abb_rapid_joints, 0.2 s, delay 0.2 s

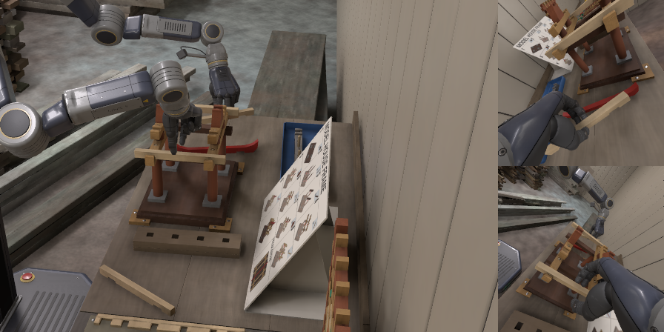R joints 39 56 -61 72 82 -87 -64, 518 -152 236, -2 0 -100, 5 100 -1, 30, tips 15 24 124, 24 69 125, 6 70 126, -10 41 65, -21 40 59. L joints 43 43 -46 49 67 -73 -80, 555 290 88, 0 0 -100, -47 88 0, 9, tips 15 -35 123, 23 -60 125, 6 -59 125, -10 -40 57, -21 -40 52. Torso joints 704. Base. Camera 811 -1498 1026, -8 85 -52, 99 11 3
T_ROB_R: MoveAbsJ [39.1,56.3,-61.4,72.1,82.2,-87.3,-64.5], vmax, fine, tool0;
T_ROB_R: g_MoveTo 29.7;
T_ROB_R: Set_thumb [14.6,24.4,123.9];
T_ROB_R: Set_index [24.2,68.6,125.0];
T_ROB_R: Set_middle [6.4,69.6,125.6];
T_ROB_R: Set_ring [-10.0,40.7,65.0];
T_ROB_R: Set_little [-21.5,39.9,58.8];
T_ROB_L: MoveAbsJ [42.9,43.5,-46.1,48.5,66.5,-73.1,-79.6], vmax, fine, tool0;
T_ROB_L: g_MoveTo 9.2;
T_ROB_L: Set_thumb [15.4,-35.1,123.2];
T_ROB_L: Set_index [23.3,-59.5,125.1];
T_ROB_L: Set_middle [5.7,-59.0,124.5];
T_ROB_L: Set_ring [-10.0,-40.5,57.2];
T_ROB_L: Set_little [-21.3,-39.8,52.0];
Set_torso [703.6];
Set_base [0.0,0.0,0.0];

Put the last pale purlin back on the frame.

T_ROB_R: MoveAbsJ [52.2,54.9,-60.5,72.8,82.3,-90.5,-69.1], vmax, fine, tool0;
T_ROB_R: Set_thumb [14.7,24.4,123.9];
T_ROB_R: Set_index [24.2,68.3,125.0];
T_ROB_R: Set_middle [6.4,69.5,125.6];
T_ROB_R: Set_ring [-10.0,40.7,65.4];
T_ROB_R: Set_little [-21.5,38.9,59.8];
T_ROB_L: MoveAbsJ [44.1,48.8,-47.6,61.1,69.6,-85.9,-72.5], vmax, fine, tool0;
T_ROB_L: g_MoveTo 0.0;
T_ROB_L: Set_thumb [16.9,-48.5,118.7];
T_ROB_L: Set_index [22.3,-52.9,123.0];
T_ROB_L: Set_middle [5.4,-52.3,121.7];
T_ROB_L: Set_ring [-10.2,-42.6,56.0];
T_ROB_L: Set_little [-21.3,-41.0,50.9];
Set_base [0.1,0.0,0.0];
